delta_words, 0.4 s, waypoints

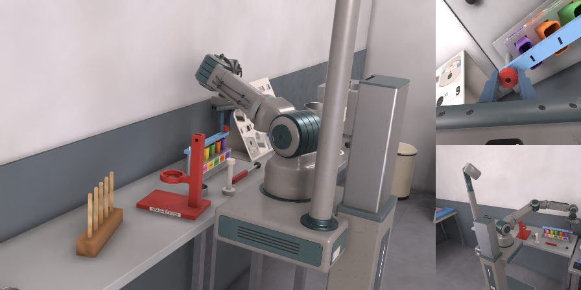R 65 570 2068, 1 100 0, -84 1 -54, 29. Base. Camera 701, 2 30 95, 100 -7 0

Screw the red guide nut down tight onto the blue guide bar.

R left 1 near 1 tipaway 0 open 10 B500500500
